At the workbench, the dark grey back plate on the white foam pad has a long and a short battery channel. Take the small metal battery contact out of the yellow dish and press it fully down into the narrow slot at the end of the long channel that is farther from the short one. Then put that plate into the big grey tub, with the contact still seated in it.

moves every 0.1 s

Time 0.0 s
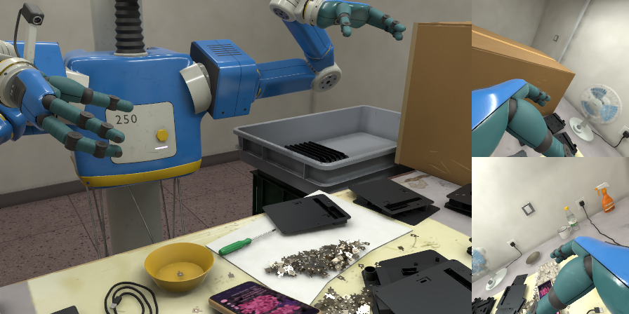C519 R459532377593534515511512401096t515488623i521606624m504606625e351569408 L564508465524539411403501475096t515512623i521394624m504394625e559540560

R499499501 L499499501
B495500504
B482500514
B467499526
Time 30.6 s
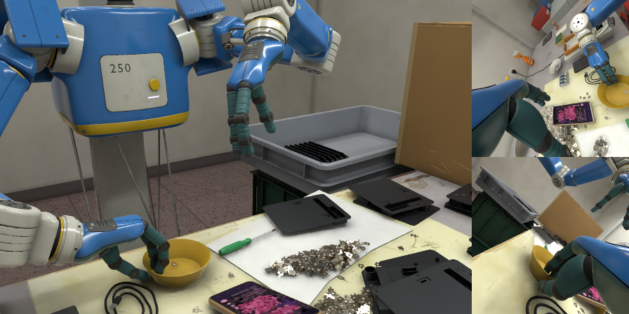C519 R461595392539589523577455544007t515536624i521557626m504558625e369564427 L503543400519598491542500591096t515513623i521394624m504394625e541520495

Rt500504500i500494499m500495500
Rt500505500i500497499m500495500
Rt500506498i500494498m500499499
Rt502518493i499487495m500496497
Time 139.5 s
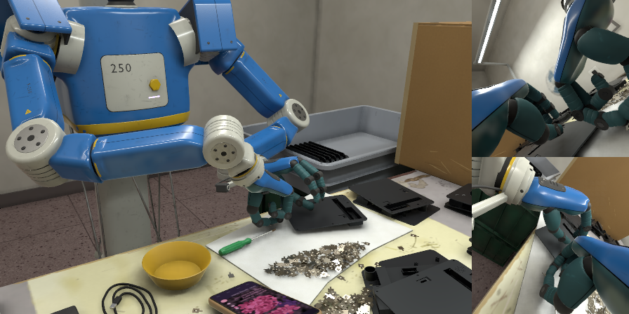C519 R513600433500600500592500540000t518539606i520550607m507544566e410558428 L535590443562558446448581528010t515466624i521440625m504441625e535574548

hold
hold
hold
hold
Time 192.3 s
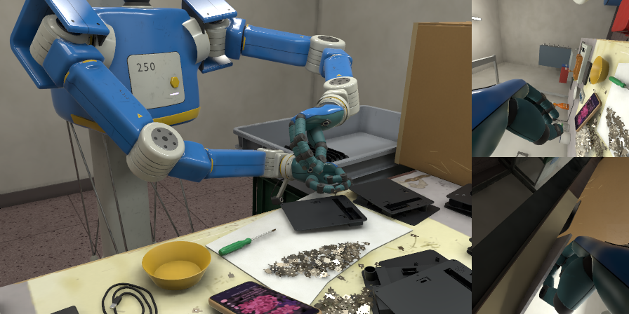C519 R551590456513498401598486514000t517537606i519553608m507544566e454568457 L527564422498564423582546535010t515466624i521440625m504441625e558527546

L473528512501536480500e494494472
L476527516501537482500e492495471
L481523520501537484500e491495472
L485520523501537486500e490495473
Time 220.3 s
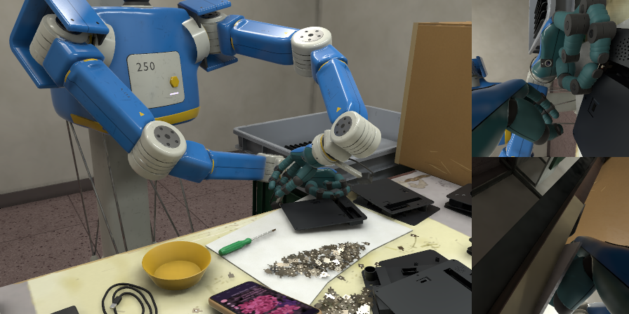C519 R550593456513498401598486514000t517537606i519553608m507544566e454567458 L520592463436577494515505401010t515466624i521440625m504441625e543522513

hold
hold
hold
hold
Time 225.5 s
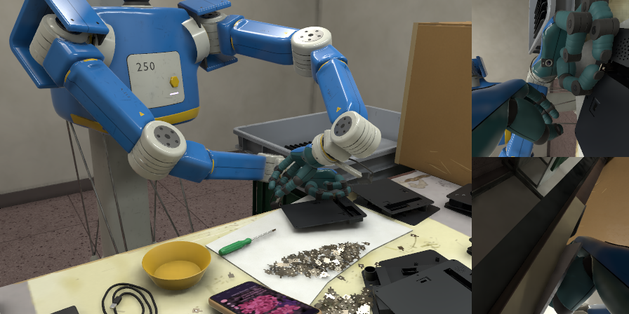C519 R551593456513498401598488514000t518536606i519555608m506544566e455567458 L520592463436577494515505401010t515466624i521440625m504441625e543522513

hold
hold
hold
Rt500500501
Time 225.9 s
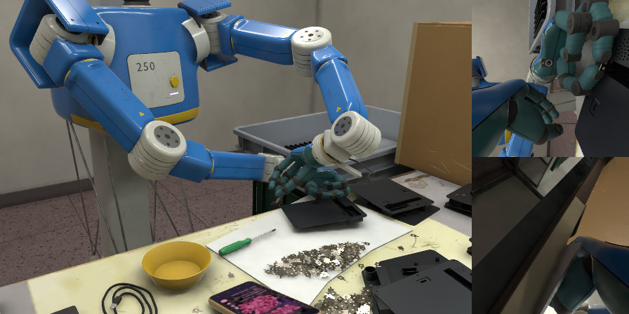C519 R551593456513498401598488514000t518536606i519554608m506544566e455567458 L520592463436577494515505401010t515466624i521440625m504441625e543522513

hold
hold
hold
hold
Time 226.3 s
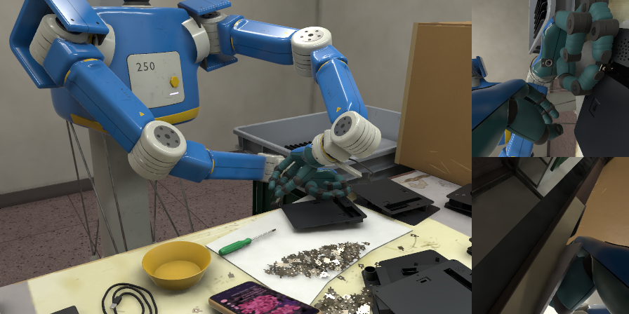C519 R551593456513498401598488514000t518536607i519554608m506544566e455567458 L520592463436577494515505401010t515466624i521440625m504441625e543522513

Rt500500499
hold
hold
hold
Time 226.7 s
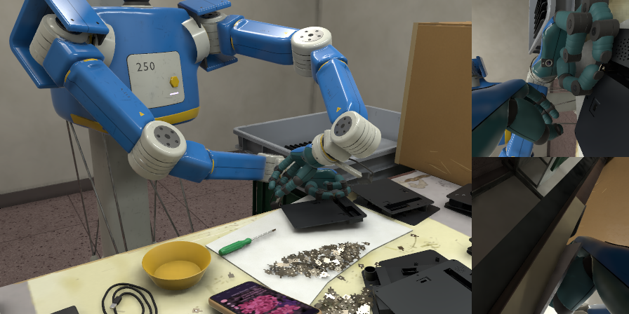C519 R551593456513498401598488514000t517536606i519554608m506544566e454567458 L520592463436577494515505401010t515466624i521440625m504441625e543522513

Ri500500499
hold
hold
hold
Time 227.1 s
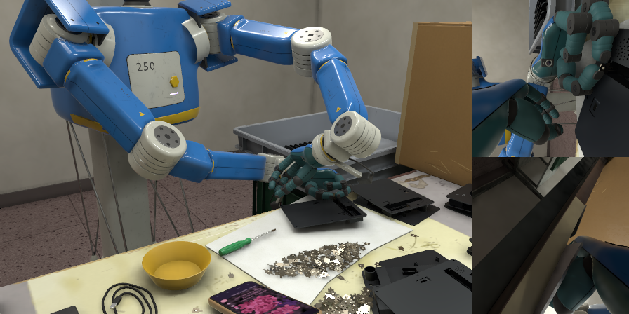C519 R551593456513498401598488514000t517536606i519554607m506544566e455567458 L520592463436577494515505401010t515466624i521440625m504441625e543522513

hold
Rt500501500
hold
Ri500500501
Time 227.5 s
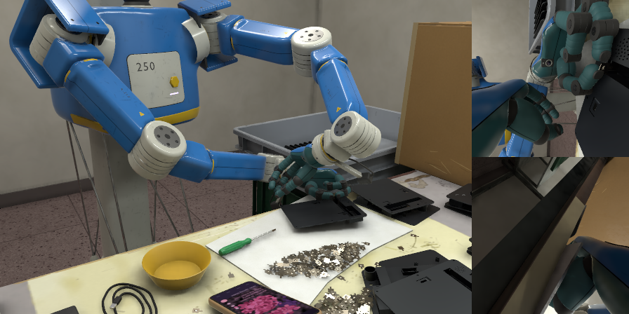C519 R551593456513498401598488514000t517536606i519554607m506544566e455567458 L520592463436577494515505401010t515466624i521440625m504441625e543522513

hold
Rt500500501
Ri500499500
hold
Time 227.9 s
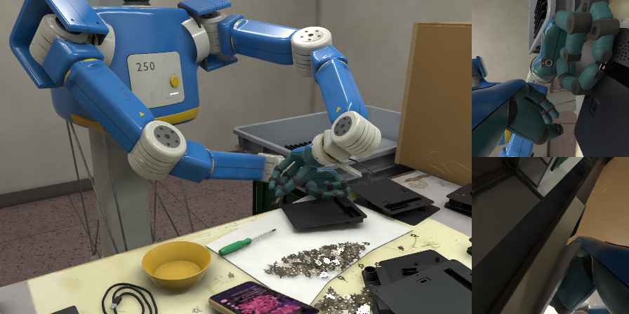C519 R551593456514498401598488514000t517536607i519555608m506544566e455567458 L520592463436577494515505401010t515466624i521440625m504441625e543522513

hold
hold
Rt500500499
hold
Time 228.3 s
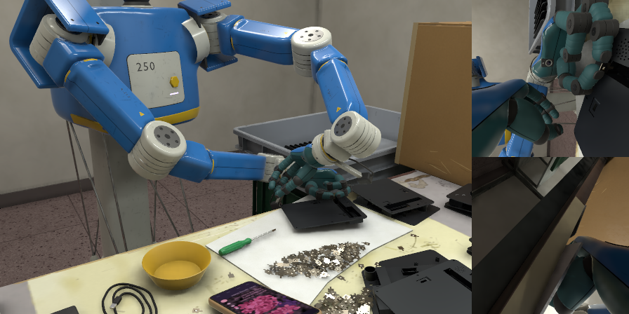C519 R551593456514498401598488514000t517536607i519554608m506544566e454567458 L520592463436577494515505401010t515466624i521440625m504441625e543522513

Rt500499499
Ri500500499
hold
Rt501500500
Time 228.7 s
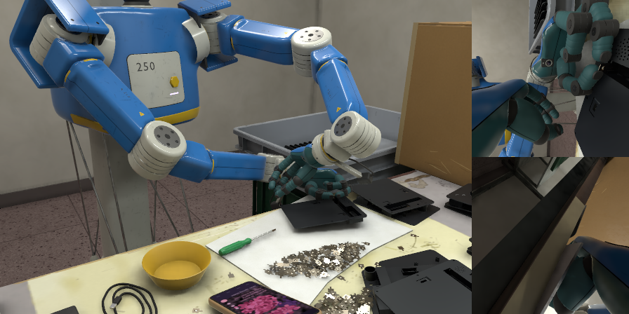C519 R551593456513498401598488514000t517536606i519554607m506544566e455567458 L520592463436577494515505401010t515466624i521440625m504441625e543522513

hold
hold
hold
hold
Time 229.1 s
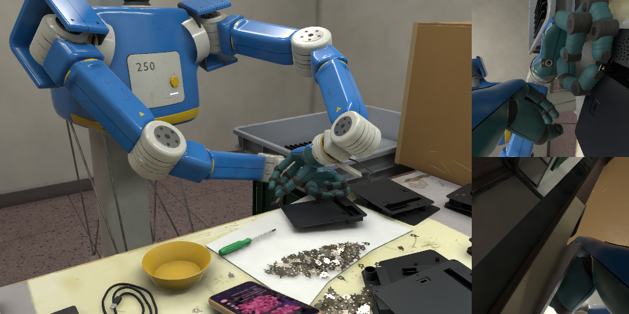C519 R551593456513498401598488514000t518535606i519554607m506544566e455567458 L520592463436577494515505401010t515466624i521440625m504441625e543522513

hold
hold
hold
Rt500501501
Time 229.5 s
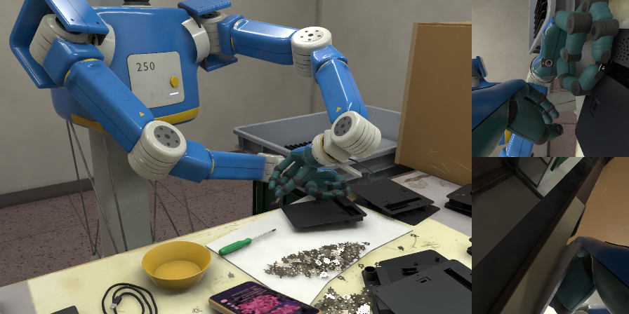C519 R551593456513498401598488514000t518535606i519554607m506544566e455567458 L520592463436577494515505401010t515466624i521440625m504441625e543522513

Ri500500501
hold
hold
hold
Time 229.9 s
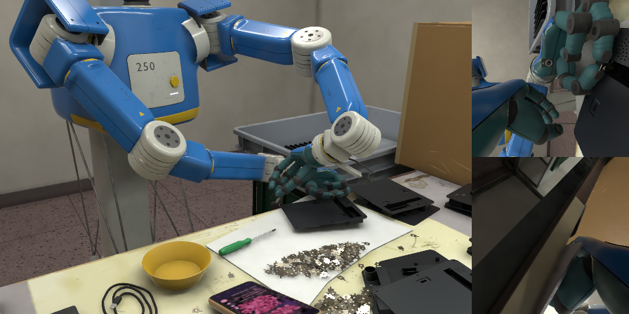C519 R550593456513498401598488514000t517536607i519555608m506544566e454567458 L520592463436577494515505401010t515466624i521440625m504441625e543522513

hold
Ri500499499
Rt501500499
hold
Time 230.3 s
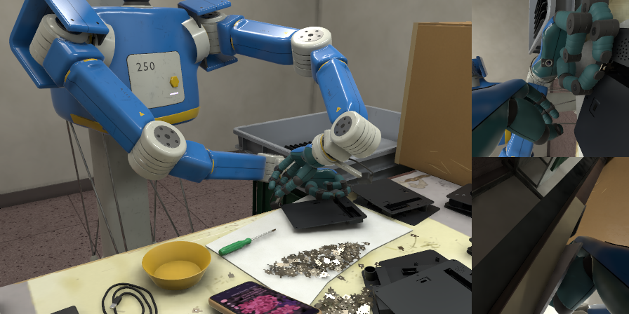C519 R550593456514498401598488514000t517536607i519554608m506544566e454567458 L520592463436577494515505401010t515466624i521440625m504441625e543522513

hold
hold
Rt500499500
hold
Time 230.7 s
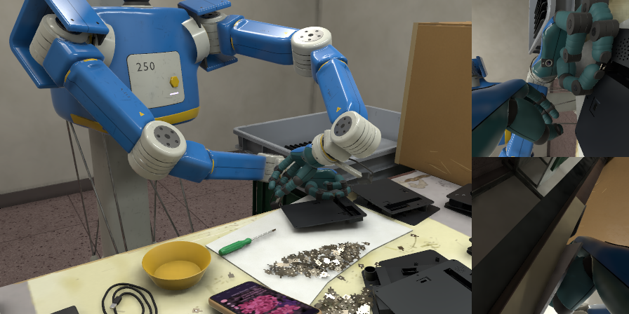C519 R551593456513498401598488514000t518536606i519554608m506544566e454567458 L520592463436577494515505401010t515466624i521440625m504441625e543522513

hold
hold
hold
Ri500501500
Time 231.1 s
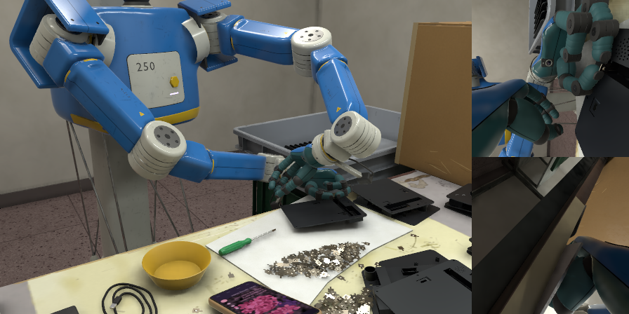C519 R551593456513498401598488514000t518535606i519554607m506544566e455567458 L520592463436577494515505401010t515466624i521440625m504441625e543522513

hold
Rt500501500
hold
hold
